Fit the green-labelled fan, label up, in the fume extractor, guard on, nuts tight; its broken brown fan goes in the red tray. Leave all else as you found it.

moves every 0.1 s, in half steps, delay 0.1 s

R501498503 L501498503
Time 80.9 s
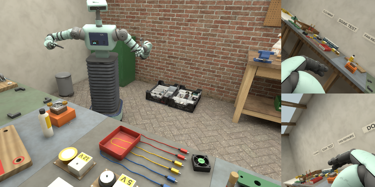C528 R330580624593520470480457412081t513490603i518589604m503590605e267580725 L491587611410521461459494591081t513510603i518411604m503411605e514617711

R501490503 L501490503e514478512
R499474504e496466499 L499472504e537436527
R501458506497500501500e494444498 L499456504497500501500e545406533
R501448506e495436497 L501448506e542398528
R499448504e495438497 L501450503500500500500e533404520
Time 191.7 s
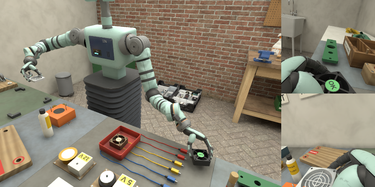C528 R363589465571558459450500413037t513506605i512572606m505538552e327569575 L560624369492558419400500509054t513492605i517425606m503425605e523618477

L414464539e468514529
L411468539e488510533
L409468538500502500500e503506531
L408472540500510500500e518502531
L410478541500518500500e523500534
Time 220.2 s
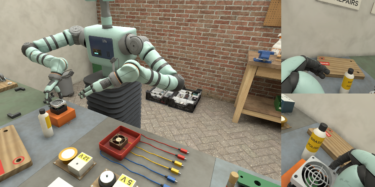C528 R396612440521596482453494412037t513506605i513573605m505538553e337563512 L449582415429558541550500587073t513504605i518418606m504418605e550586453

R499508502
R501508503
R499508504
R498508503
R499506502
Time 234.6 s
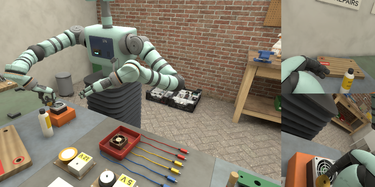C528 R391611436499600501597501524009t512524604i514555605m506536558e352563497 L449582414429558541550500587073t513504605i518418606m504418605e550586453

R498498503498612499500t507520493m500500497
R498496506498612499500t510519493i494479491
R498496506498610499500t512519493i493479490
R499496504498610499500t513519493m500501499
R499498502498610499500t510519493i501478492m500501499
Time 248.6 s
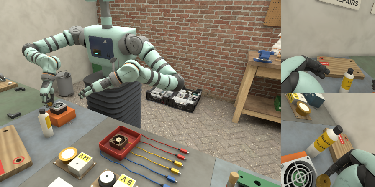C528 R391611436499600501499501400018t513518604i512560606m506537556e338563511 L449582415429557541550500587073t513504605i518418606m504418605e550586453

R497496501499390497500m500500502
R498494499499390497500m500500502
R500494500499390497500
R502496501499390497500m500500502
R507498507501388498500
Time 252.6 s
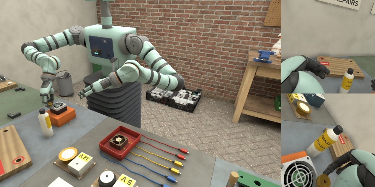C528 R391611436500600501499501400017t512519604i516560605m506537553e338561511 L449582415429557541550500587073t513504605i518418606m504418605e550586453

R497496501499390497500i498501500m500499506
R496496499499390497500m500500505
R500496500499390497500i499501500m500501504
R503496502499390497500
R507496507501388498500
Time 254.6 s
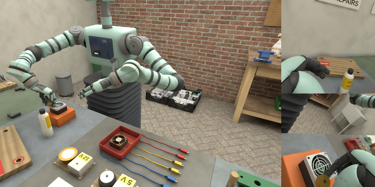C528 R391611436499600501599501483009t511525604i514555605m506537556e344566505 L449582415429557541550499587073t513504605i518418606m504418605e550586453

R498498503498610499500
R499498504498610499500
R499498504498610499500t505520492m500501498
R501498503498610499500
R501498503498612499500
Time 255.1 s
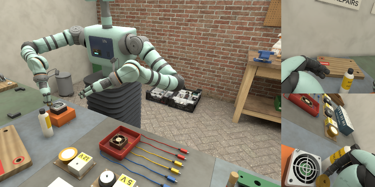C528 R391611436500600501535501406009t511525604i514555605m506537553e336562514 L449582415429557541550499587073t513504605i518418606m504418605e550586453

R501496503499612502500
R502496501499612502500
R502496501499612502500
R502496501501612503500e571472430
R502496501501584503500t502511497i500489497
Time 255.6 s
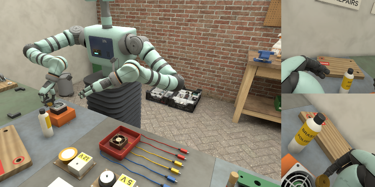C528 R391611436502600500436501423010t513524604i514554605m506538552e347562501 L449582415429557541550499587073t513504605i518418606m504418605e550586453

R500496500499538504500t501500500i500501500
R499496502499484502500t501499500
R498496503500434500500t501499500i501501500
R498498503500404500500t501499500i501502500e442530558
R498498503500392500500t500498500i500502500
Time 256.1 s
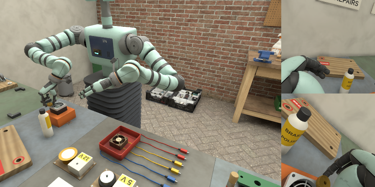C528 R391611436501600500426501433014t512521604i514557605m506538552e350561498 L449582414429557541550499587073t513504605i518418606m504418605e550586453

R499498504500390500500t500497500i501503500
R501496503498388499500i500502500m500499502
R499496502498388499500i499502500m500499504
R499498502501390498500m500499506
R497496501501390498500m500499506
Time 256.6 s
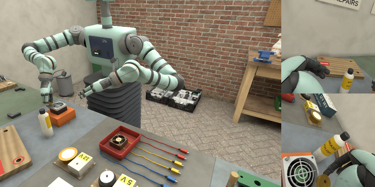C528 R391611436499600501520501402018t513518604i515560605m506537554e337563513 L449582415429557541550500587073t513504605i518418606m504418605e550586453

R498494499499390497500i499501500m499500505
R500496500499390497500m499500504
R502498501499390497500
R503496502499388497500
R502496504500388500500
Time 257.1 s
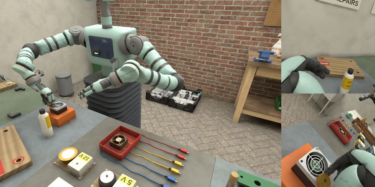C528 R391611436500600501594501467018t513518604i513561605m505537561e341564508 L449582415429557541550499587073t513504605i518418606m504418605e550586453

R501496503500390500500t500504501i500495500m500500501
R501496503499390502500
R501496503499414502500t500504500i500495500
R501496503501458503500t500503500
Rt500506498i500493498m500500499
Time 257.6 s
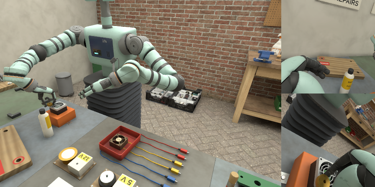C528 R391611435501600500581499559013t513521605i513558606m505536562e362561490 L449582414429557541550499587073t513504605i518418606m504418605e550586453

Rt501514496i502485495m500500497
Rt502522492i503478492
Rm500500497
R498496503499508502500t503521493i504478492m500500497
R498496503499546502500t502521493
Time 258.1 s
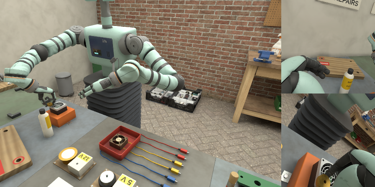C528 R391611435500600500578500563009t513524604i512555605m505537560e363560489 L449582415429557541550499587073t513504605i518418606m504418605e550586453

R499496504500588500500m500500497
R497496505500606500500
R497496505498610499500t506521492m500500497e418512572
R498498503498612499500
R498498503498612499500
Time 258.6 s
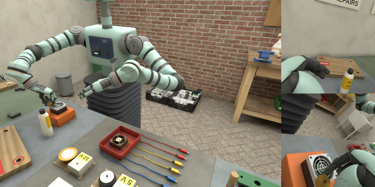C528 R391611436499600501600501493008t509525604i517555605m505537555e346564503 L449582415429557541550499587073t513504605i518418606m504418605e550586453

R498496503498612499500t509520492m500501498
R499498504498610499500
R501498506498610499500
R501498506498610499500
R502496504498610499500
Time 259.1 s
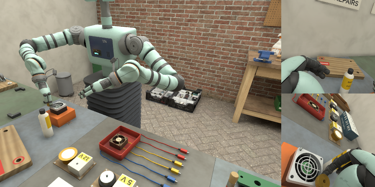C528 R391611436499600501544502410009t512525604i517555605m505538553e335558513 L449582415429557541550499587073t513504605i518418606m504418605e550586453

R502496504497612501500
R503496502499612502500t507521492
R503496502499612502500
R502496501499612502500
R503496499499604502500t506517495i499482493
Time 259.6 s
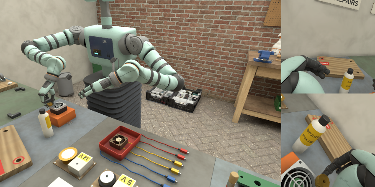C528 R391611436501600501445501417010t513524604i517555605m505538553e345558502 L449582415429557541550499587073t513504605i518418606m504418605e550586453

R503496499499564502500t501506499i499495499
R500496500499512502500t499500500i501501500
R499496502500458500500t500500499i502502500
R501496503500416500500t501499499i501502500
R499496504500396500500t501499499i501502500
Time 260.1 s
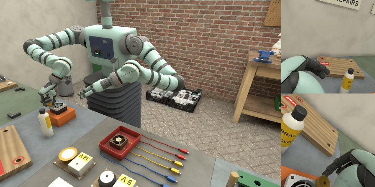C528 R391611436501600500420501440013t512522604i516556606m505538553e351556496 L449582414429557541550499587073t513504605i518418606m504418605e550586453

R498498503498390499500t500498500i501503500
R499498502498388499500
R501496503498388499500t500497500i500501500m500500501e459490550
R501496503498388499500t500498500i498501500m500499504
R499496502499390497500t500498501i497501500m500500505
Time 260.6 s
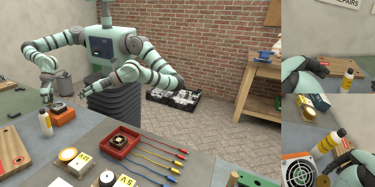C528 R391611436500600501509501400017t512519604i517559605m505538553e337560512 L449582415429557541550500587073t513504605i518418606m504418605e550586453

R497498501499390497500i497501500m500500505
R500496500499390497500i497501500m500500505
R502496501499390497500m500499504
R506496506499388497500m500500502
R509494511501388498500m500500502
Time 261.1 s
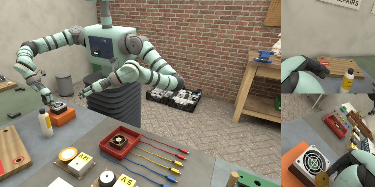C528 R390611435499600501590501457019t512517605i511562606m505537560e339561509 L449582414429558541550499587073t513504605i518418606m504418605e550586453

R514494519500386500500t500504500i501495500
R506494516497386501500t500506500i500494500
R501498506499394502500i500494500m500500501
R497500498501434503500t500501500
Rt500506498i501494498m500501500
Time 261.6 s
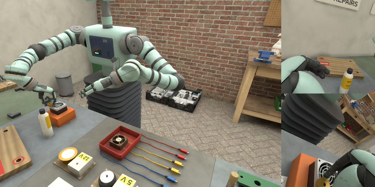C528 R392611436501600500584499555014t513520605i512556606m505536562e360561491 L450581416429557541550500587073t513504605i518418606m504418605e550586453

Rt501514496i502487496m500500498
Rt502521493i504479492m500500497
R498496506499506502500
R499498504501540503500t502518494m500500497e468520522
R498498503501578503500t503517494i501482493
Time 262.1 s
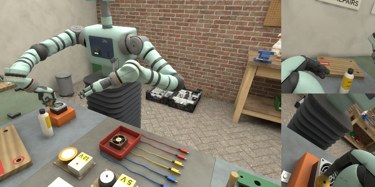C528 R391611436501600500579500562009t512524604i515555605m505537560e362560490 L449582415429557541550499587073t513504605i518418606m504418605e550586453

R495496504500596500500t504517495i500483494m500500497
R497496505498600499500i500484494
R498496503500600500500t505516495m500500497
R498498503500600500500i501484495
R498498503498600499500m500500498
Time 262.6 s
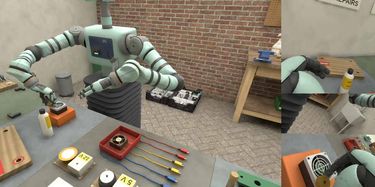C528 R391611436499600501599501483009t511524604i514555605m505537556e344566505 L449582415429557541550500587073t513504605i518418606m504418605e550586453

R498496503498600499500t505515496m500501498
R498498503498600499500e477484528
R499498504498600499500
R499496504498600499500
R501496503500600500500
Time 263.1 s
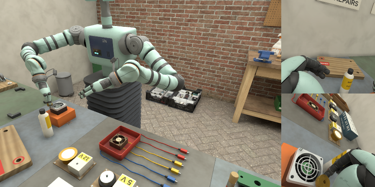C528 R391611436500600501545501411010t512524604i513555605m505538553e336562514 L449582415429557541550500587073t513504605i518418606m504418605e550586453

R501496503499596502500
R499496502497590501500t507515496
R499496502497582501500
R498496503499574502500t509516495i501485495
R501496503499562502500i501486495
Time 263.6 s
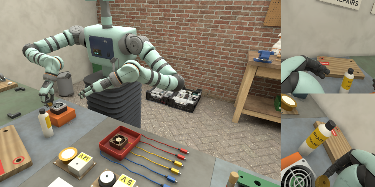C528 R391611436501600500462501408010t510523604i514554605m505538553e342563506 L449582415429557541550499587073t513504605i518418606m504418605e550586453

R504496501499554502500
R507496500500546500500t511515495i502488496
R506496499502540501500
R506496499502532501500
R507496497500526500500
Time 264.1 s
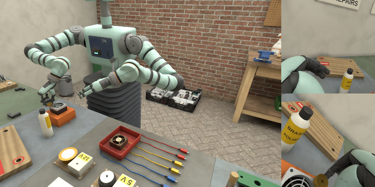C528 R390611436500600500423500436008t508525604i513552605m505538553e350562498 L449582415429558541550500587073t513504605i518418606m504418605e550586453

hold
R506496499499506502500
hold
R504496498
R502498501
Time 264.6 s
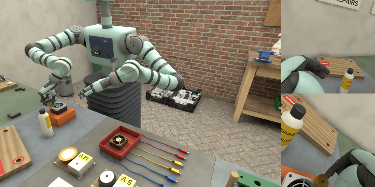C528 R391611436500600500416500446009t509524604i513553605m505538553e353560496 L449582415429558541550500587073t513504605i518418606m504418605e550586453

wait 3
Rt510513496i501490497
Rt504506499i500496499
Rt500499500i500501500
Ri500501500
Rt501498500i500502500
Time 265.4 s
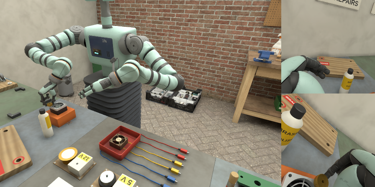C528 R391611436500600500416500446010t508524604i513554605m505538553e352560496 L449582415429557541550499587073t513504605i518418606m504418605e550586453

Rt501498500i500502500
Rt502495500i500504500
R498496503t503492500i500507500m500499504
Rt503494500m500500505
Rm500500505
